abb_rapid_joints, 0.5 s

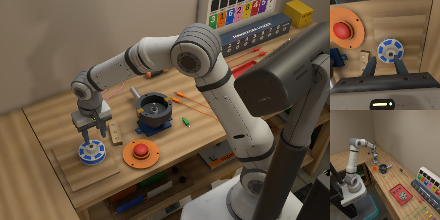R joints -36 28 102 -1 50 36, 492 306 939, 0 -1 -100, 1 100 -1, 46. Torso joints 469. Base. Camera -334 593 1920, 59 -39 -71, -53 -84 2
MoveAbsJ [-35.5,28.3,102.1,-0.6,49.7,36.2], vmax, fine, tool0;
g_MoveTo 45.8;
Set_torso [469.4];
Set_base [0.0,0.0,0.0];

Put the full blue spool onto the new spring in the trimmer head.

MoveAbsJ [-37.0,30.2,100.5,-0.2,49.2,37.5], vmax, fine, tool0;
Set_base [0.1,0.0,0.0];
